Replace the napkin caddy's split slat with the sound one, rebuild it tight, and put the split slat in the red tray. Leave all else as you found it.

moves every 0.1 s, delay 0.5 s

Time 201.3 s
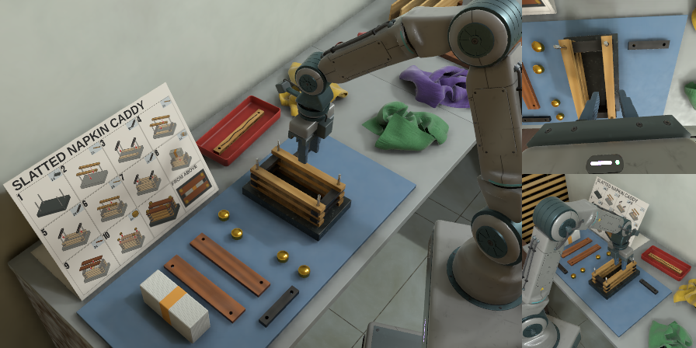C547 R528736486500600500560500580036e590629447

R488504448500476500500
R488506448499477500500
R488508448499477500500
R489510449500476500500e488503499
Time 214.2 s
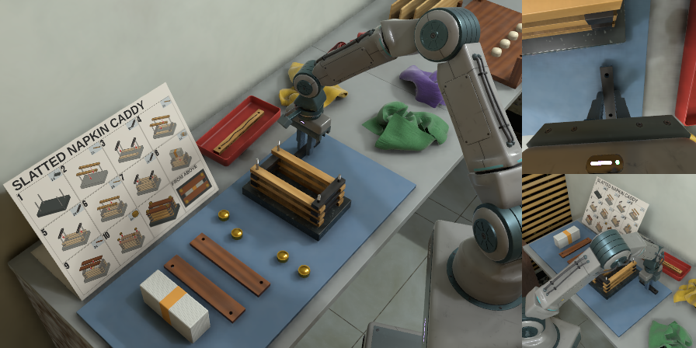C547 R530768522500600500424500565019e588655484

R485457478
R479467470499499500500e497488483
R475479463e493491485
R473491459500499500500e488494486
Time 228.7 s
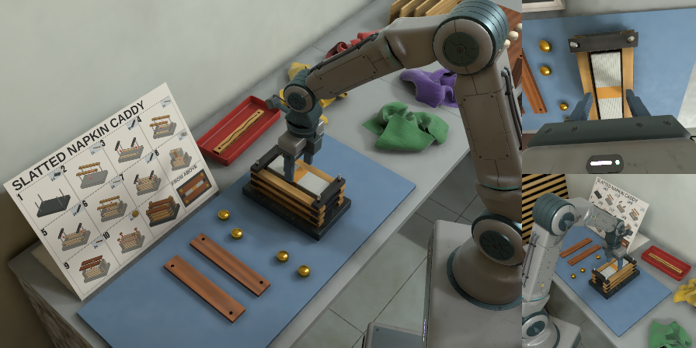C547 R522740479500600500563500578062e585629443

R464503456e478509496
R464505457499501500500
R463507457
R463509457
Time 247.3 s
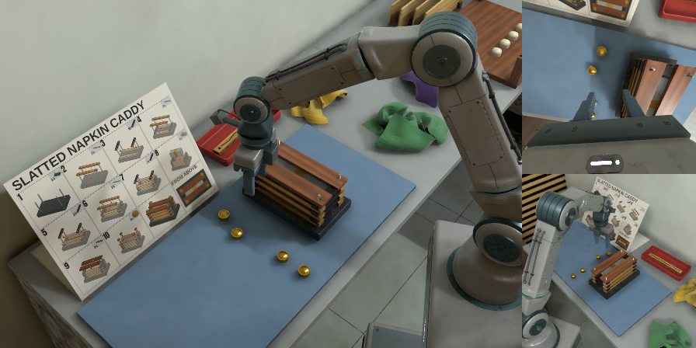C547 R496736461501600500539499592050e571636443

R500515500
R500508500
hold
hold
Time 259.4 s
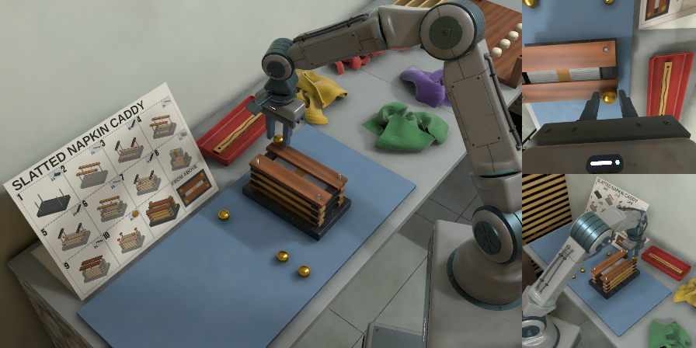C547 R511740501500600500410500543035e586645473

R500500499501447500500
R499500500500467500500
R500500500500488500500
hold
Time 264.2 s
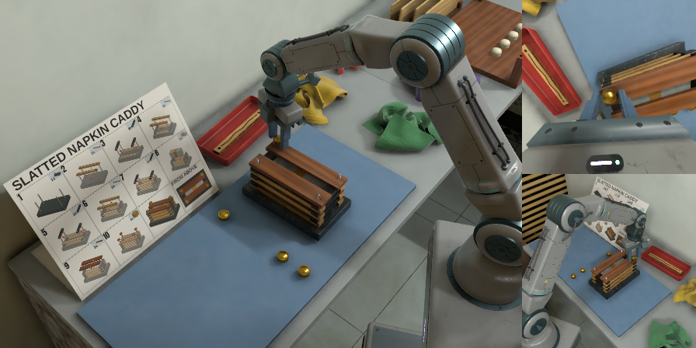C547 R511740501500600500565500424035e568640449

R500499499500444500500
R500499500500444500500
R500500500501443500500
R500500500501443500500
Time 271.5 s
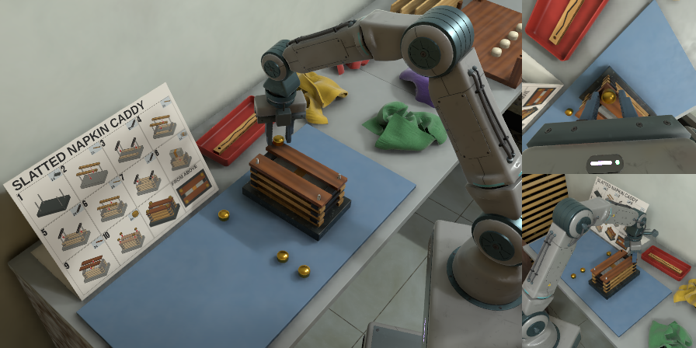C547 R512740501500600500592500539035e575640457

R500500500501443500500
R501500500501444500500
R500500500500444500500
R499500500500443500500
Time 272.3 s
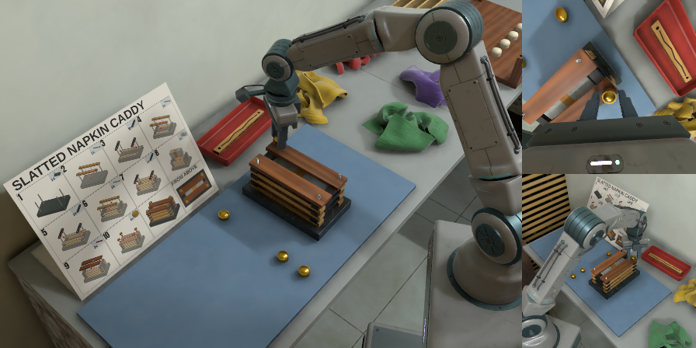C547 R512740501500600500453500588035e582643468

R500500500501443501500
R500500500501443501500
R500500500501444500500
R500500500500448500500e509513517
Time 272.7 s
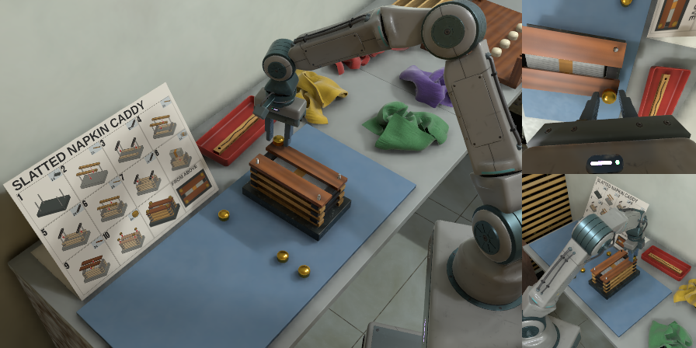C547 R512740501500600500403500524035e587646474

R500500500500466500500
hold
hold
hold
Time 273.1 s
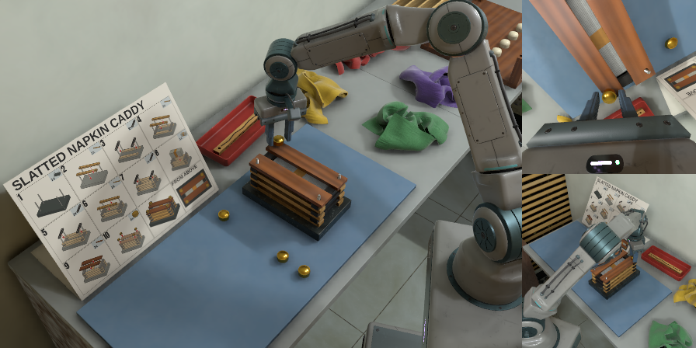C547 R512740501500600500412500453035e590649479

R501500500500504500465
R500500500500511500500
R500500499500529500500
R500500500499546500500
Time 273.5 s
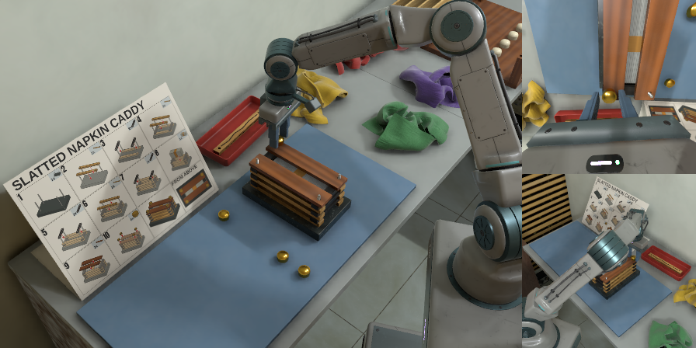C547 R511740501501600500446500416035e592652483

R500500500499555500500
R500500500499557500500
R500500500500557500500e492491486
R500500500500557499500
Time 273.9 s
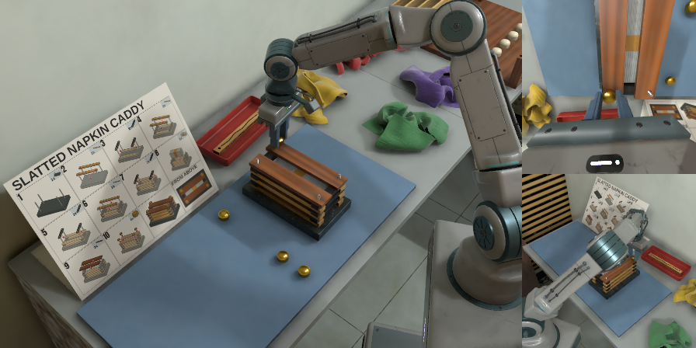C547 R512740501501600500440500420025e592652483

R500500500499557499500
R500501500499557499500
R500501500499557499500
R500501500499556499500
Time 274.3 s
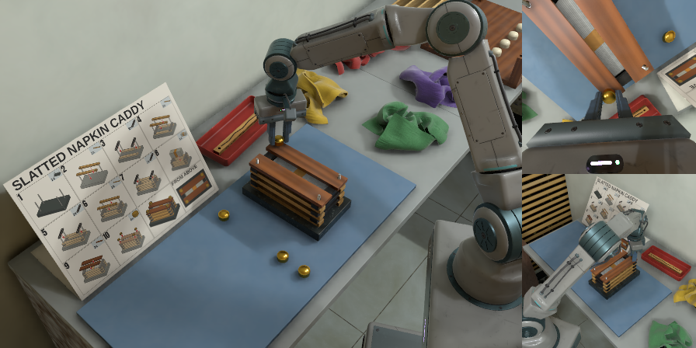C547 R512740501500600500400500492024e588646475

R500501500499556499500
R500501500499557499500
R501501500499557500500e492497489
R501501499499557500500
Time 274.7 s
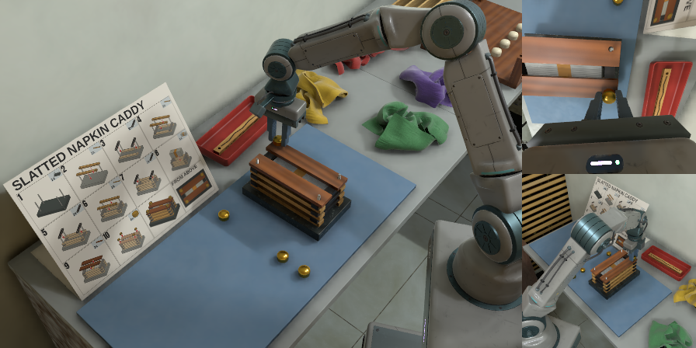C547 R511740501500600500420500561024e584644471

R501501499499557500500
R501501499499557500500
R500501499498556500500
R500501499498556500500
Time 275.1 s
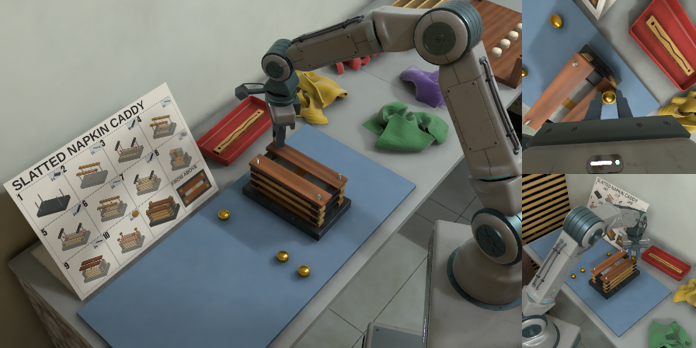C547 R511740501500600500491500600024e580641464

R500501499499557500500e492499492
R500501499499557500500
R500501499499557500500
R500501499499557500500
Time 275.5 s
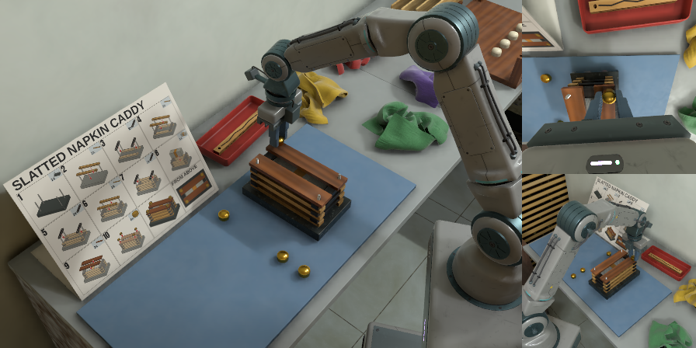C547 R511740501500600501568499573024e576640459

R500501499499557500500
R500502499499557500500
R500502499499556500500
R500502500499552500500
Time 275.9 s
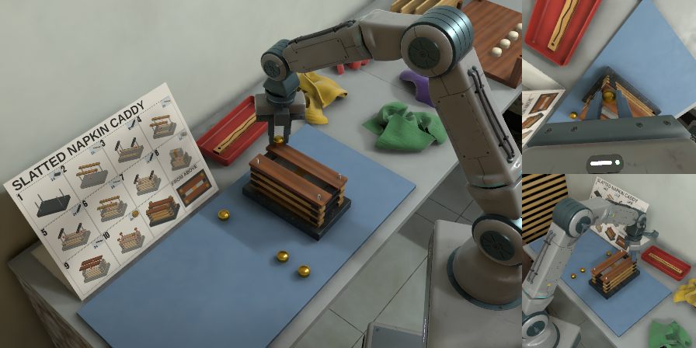C547 R512740501500600500599500488024e572639453

R500502500500534500500
hold
hold
hold
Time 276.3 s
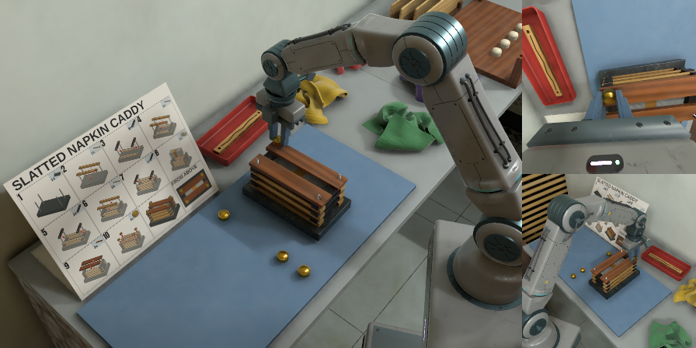C547 R512740501500600500566500425024e568639449

R499501500500496500511
R499501500500489500500
R499501500500470500500e507500509
R500500500500453500500
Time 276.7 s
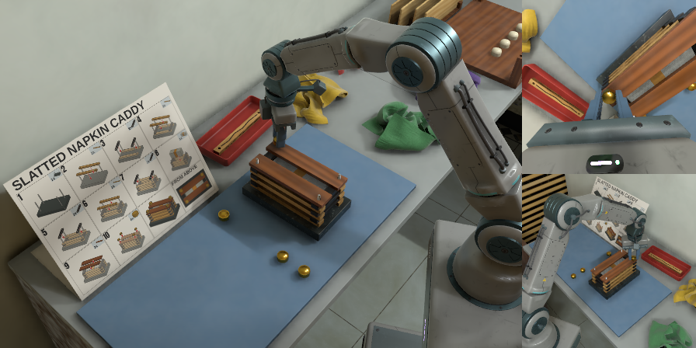C547 R512740501500600500521500402024e566640446

R501500501500445500500
R500500500501443500500
R500500499501443500500
R500499499500443500500
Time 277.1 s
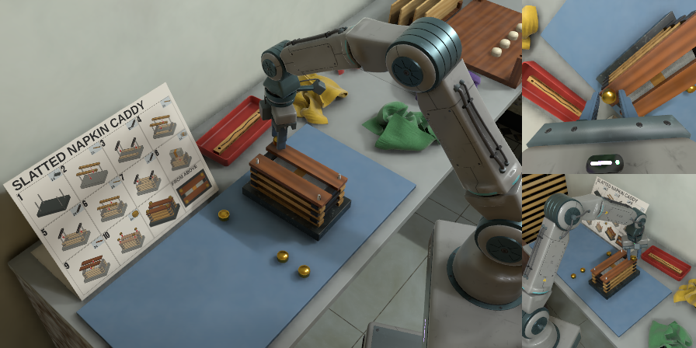C547 R511740501500600500532500405035e567640447

R500499500500443500500
R500500501500443500500
R500500500500443500500e511502515
R500500500501443500500
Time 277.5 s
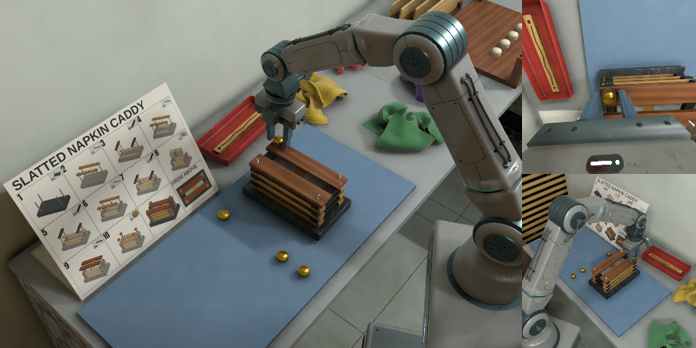C547 R511741501500600500585500448035e570640451

R500500500501444500500
R500500499500444500500
R500500500500443500500
R501500500500443500500
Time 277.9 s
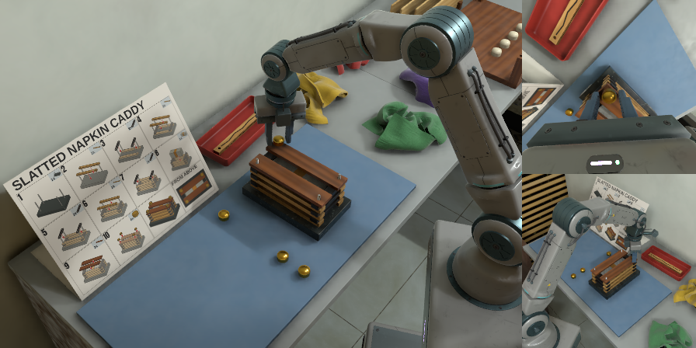C547 R511740501500600500596500529035e574640456

R500500500501443500500
R500500500501443501500
R500500500500443501500e511506516
R500500500500444500500
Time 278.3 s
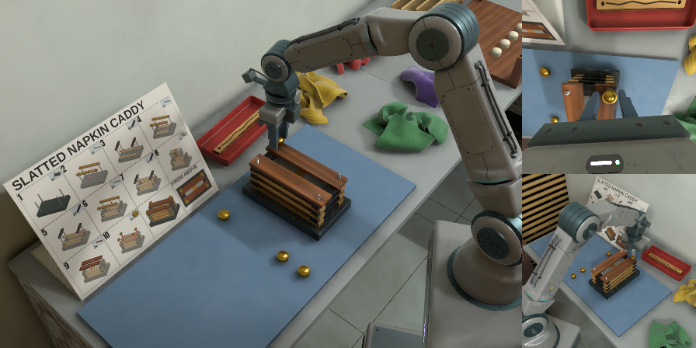C547 R511740501500600500534500594035e579641463

R500500500501444500500
R500500499501443500500
R500499500501443500500
R500499501500443501500e511510518
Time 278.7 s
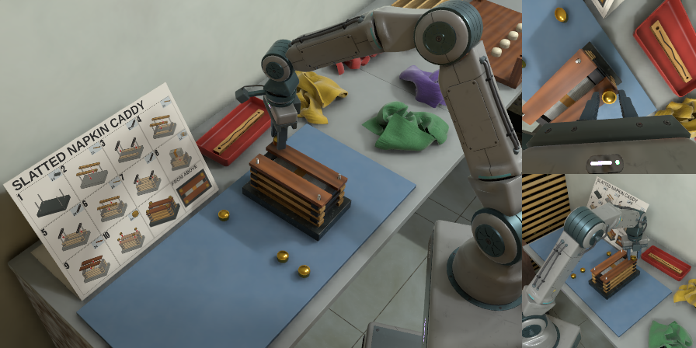C547 R511740501500600500462500592035e582642466

R500500500500443501500
R501500500501444500500
R500500499501444500500
R500500500500447500500
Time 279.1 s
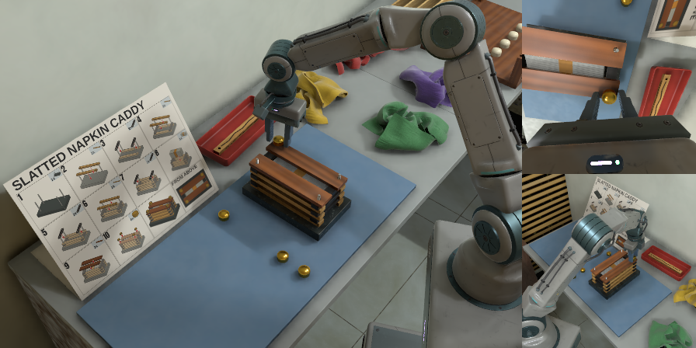C547 R512740501500600500406500534035e586645472

R500500501500466501500
hold
R500500499500498500500
hold
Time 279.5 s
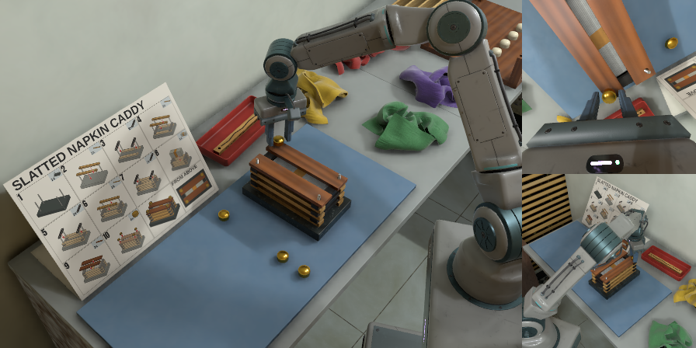C547 R511740501500600500417501444035e590650481

hold
R500500500500505500465
R500500500500511500500
R500500500500528500500e497496494
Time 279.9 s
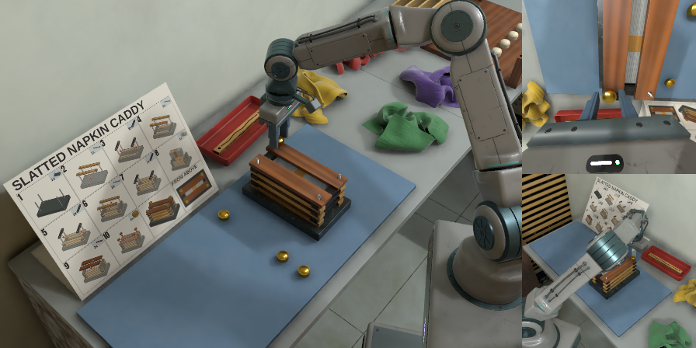C547 R512740501500600500446500416035e592652483

R500500500500546500500
R500500500499555500500
R500500500499557500500
R500500500499557499500
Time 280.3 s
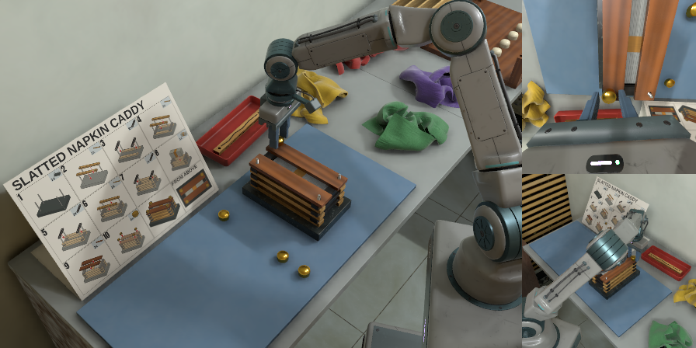C547 R512740501500600500442500418025e592651482

R500501500499557499500
R500501500499557499500
R500501500499556499500e491493488
R500501500499556499500
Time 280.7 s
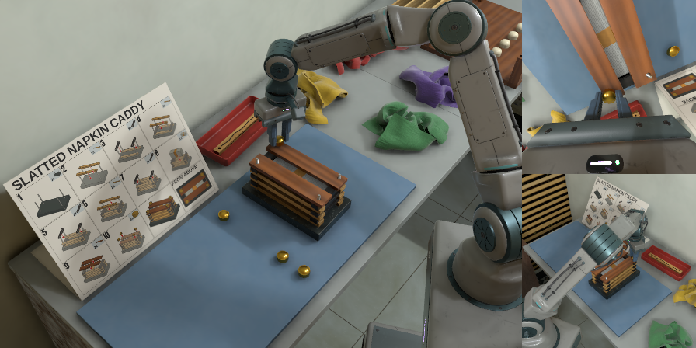C547 R512740501500600500404500471024e589647477

R500501500499557499500
R500501500499557499500
R500501500499556499500
R500501500499556499500e492498489
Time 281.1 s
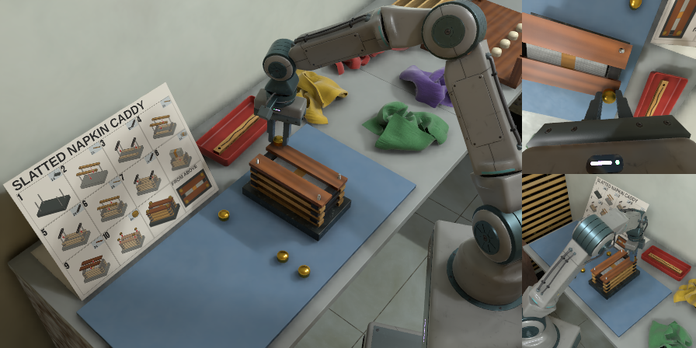C547 R511740501500600500414500552024e584644470

R500501499499557500500
R500501499499557500500
R500501499499556500500
R500501499499556500500
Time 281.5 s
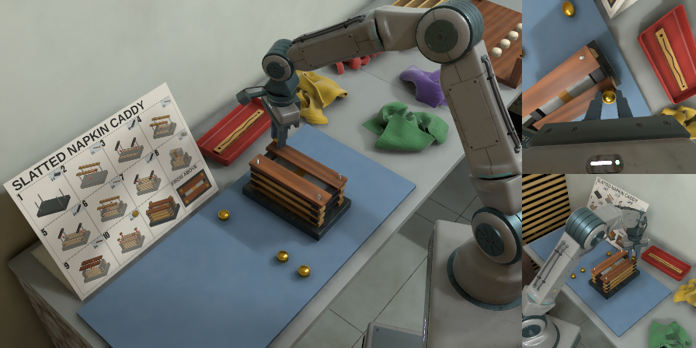C547 R511740501500600500480500598024e580641464

R500501499498557500500
R500501499498557500500
R500501499499556500500e493499492
R500501499499556500500
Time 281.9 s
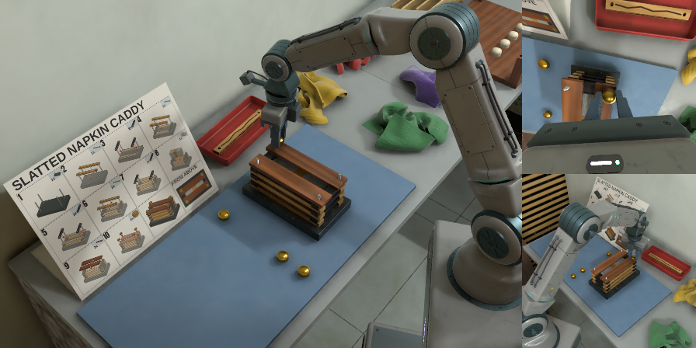C547 R511740501500600501559499581024e576640459

R500501499499553500500
R500501499500534500500
R500501499500513500500
hold
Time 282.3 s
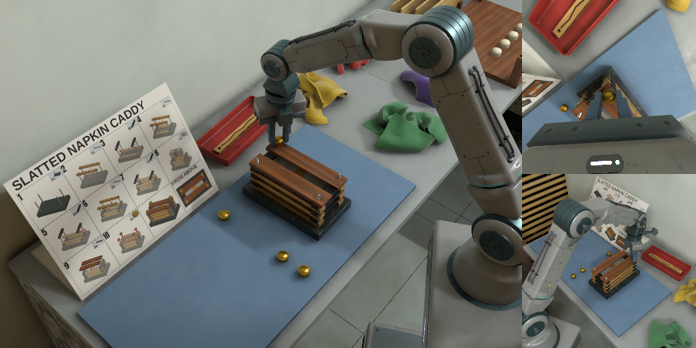C547 R511740501500600500599500511024e573640454

hold
hold
hold
hold
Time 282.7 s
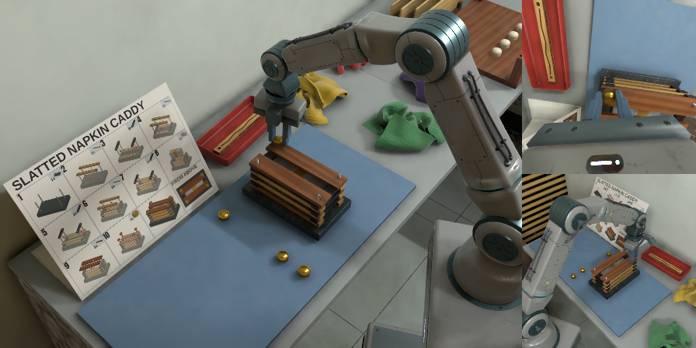C547 R512740501500600500589500454024e570639452

hold
R500501499500515500500
R500501499500527500500
R500501499500521500500
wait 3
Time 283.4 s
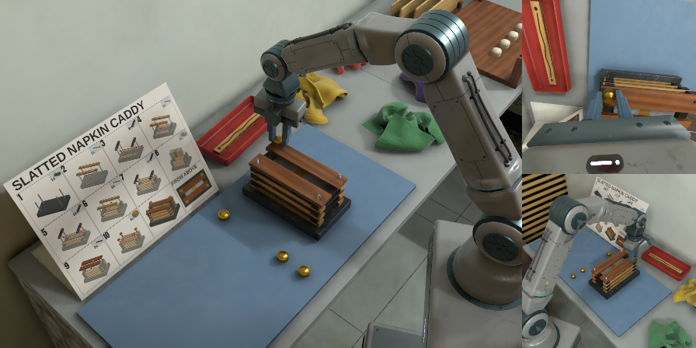C547 R512740501500600500584500445024e570639451

R500501499500515500500
R500501499499527501500
R500501499499521501500
R500501499500509500500
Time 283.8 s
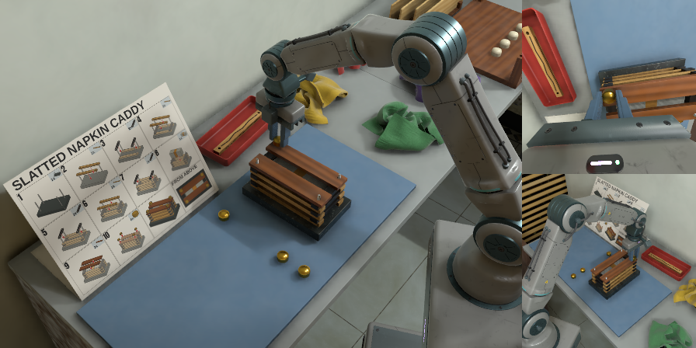C547 R512740501500600500572500431024e569639450

hold
hold
R500501500500515500500
R500501500500527500500
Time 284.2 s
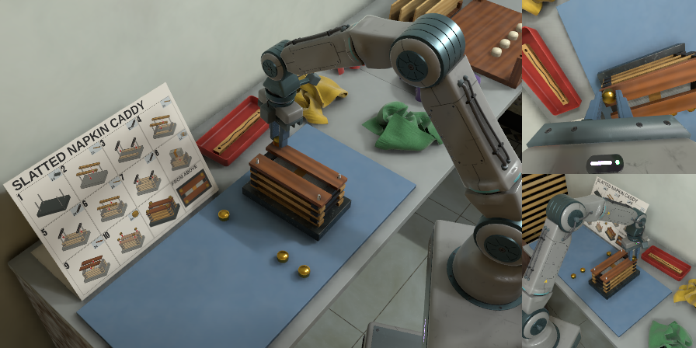C547 R512740501500600500554500416024e568640448

R500501500500522500500
hold
hold
hold
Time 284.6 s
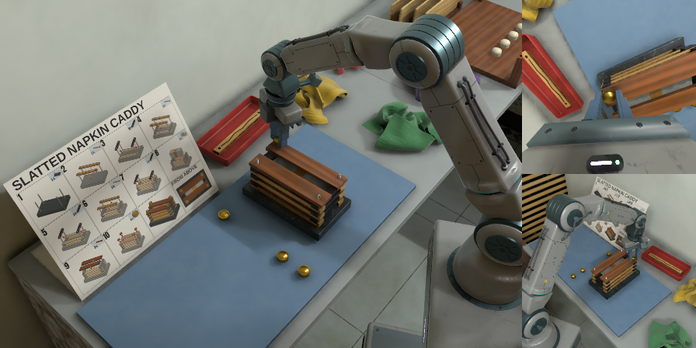C547 R512740501500600500546500411024e567640448

R500501500500501500518
hold
hold
R500500500
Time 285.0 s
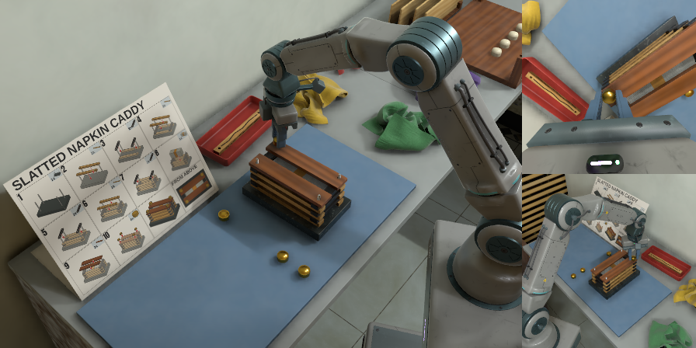C547 R512740501500600500529500404024e566640446

R500493500
R500480500
R495473494500489500500
R485475484500468500500
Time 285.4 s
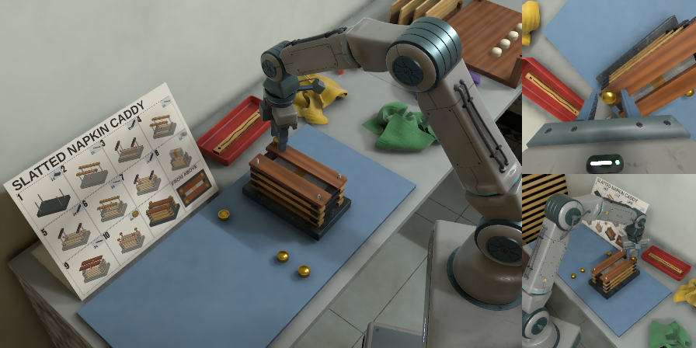C547 R512740501500600500528500404042e566640446

R476484475500452500500
R471494470500446500500e499502501
R469502467500445500500e495505503
R469507467500444500500
R470510467500444500500
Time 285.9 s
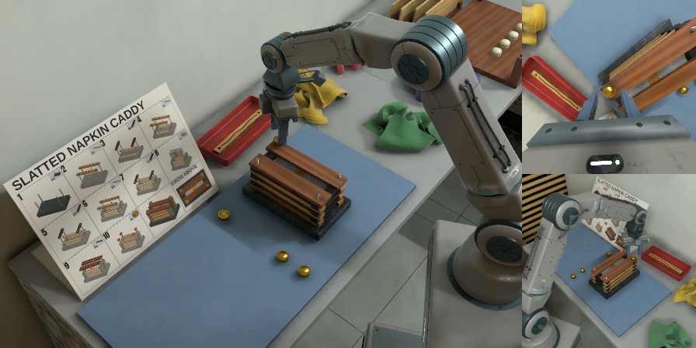C547 R511734500500600500534500406042e568638445

R471514468500444500500
R472519470500444500500
R474525472500444501500
R479532477500444501500
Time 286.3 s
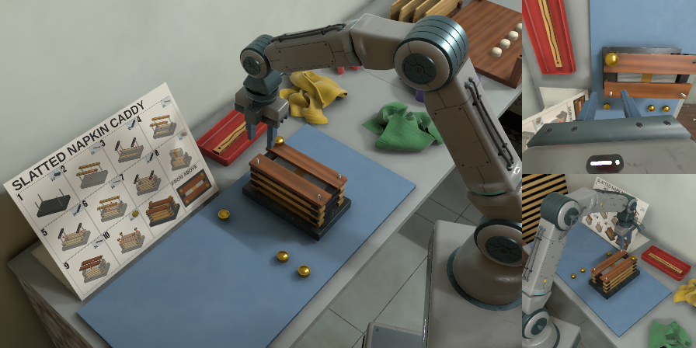C547 R499730488500600500589500454042e568638445

R484537482500444501500
R489539488500447500500
R493537493500452500500e490521519
R497530497500465501500
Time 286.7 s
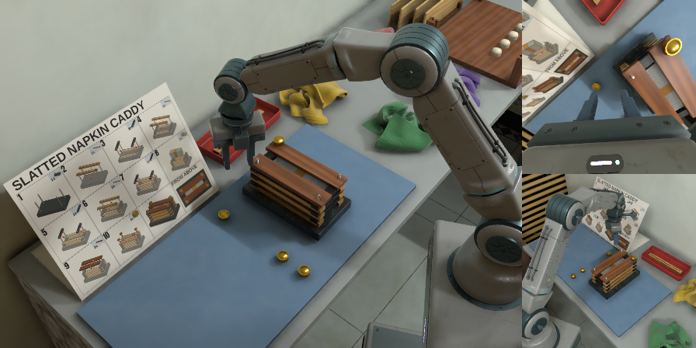C547 R487736475500600500594500534042e562643446

R500519499500483501500
R500509499
R500503500
R500501501500500500500
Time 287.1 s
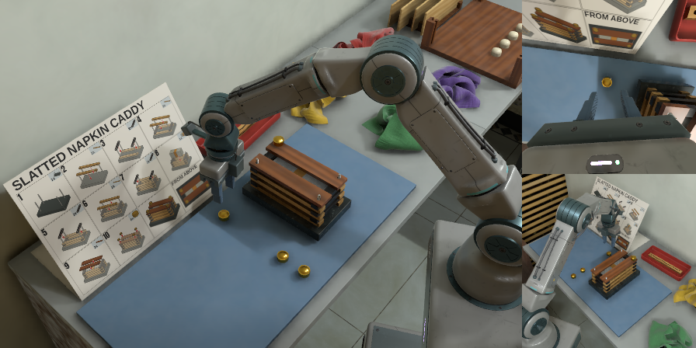C547 R479753467501600500531500595042e554654453

hold
hold
R500509500
R500517500
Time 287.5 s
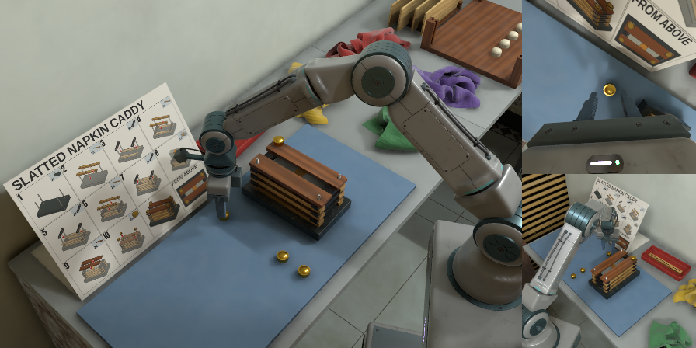C547 R479760466500600500508500600042e553656455

R500520500
R500515500
R501508500
hold
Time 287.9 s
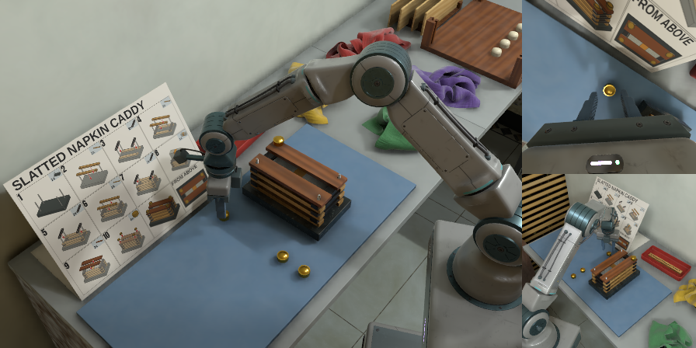C547 R478760467500600500508500600042e553656456

hold
R500500500
R500500500500500500460
R500500500500500500460
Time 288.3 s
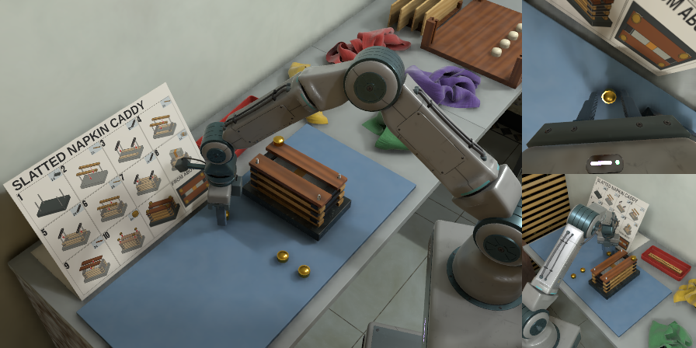C547 R478768467500600500508500600042e550660456

R500500500500500500476
hold
R500498499500499500500
R500489500500492500500
R500478500501482500500
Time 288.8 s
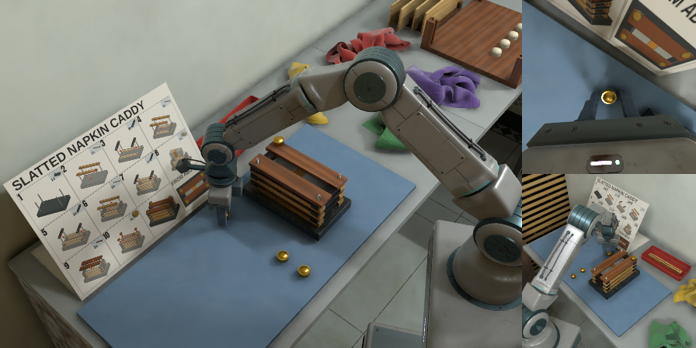C547 R479768467500600500508500600024e550660456

R501470501501467501500
R502467502500455501500
R504467504500449500500
R506467505500447500500
R508468506501447500500
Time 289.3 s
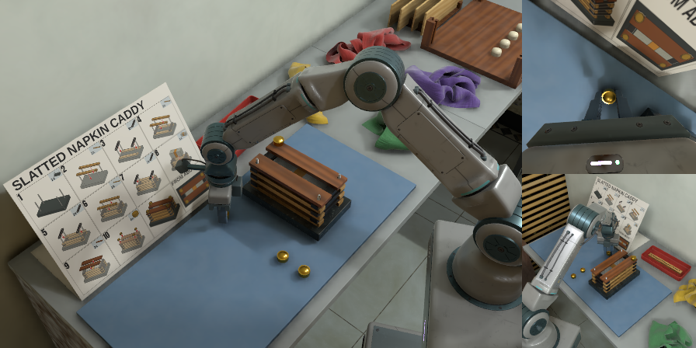C547 R479766466500600500503500600024e551659457

R510469508501447501500e521494516
R513472510500447501500
R517475513500448500500
R520479515501448500500
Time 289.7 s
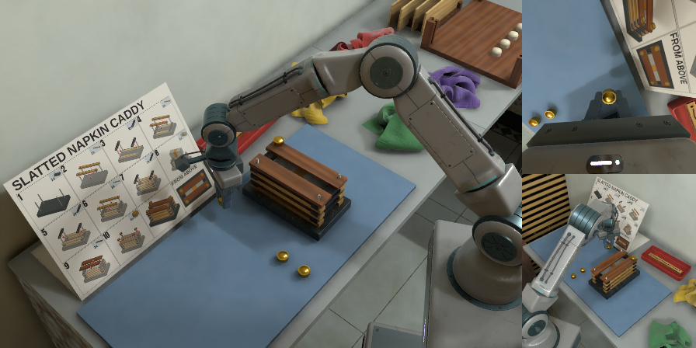C547 R479753467500600500447500585024e557655460

R522483517501447500500
R524488520500447500500
R525493520500447500500
R525498519500450501500e527505522
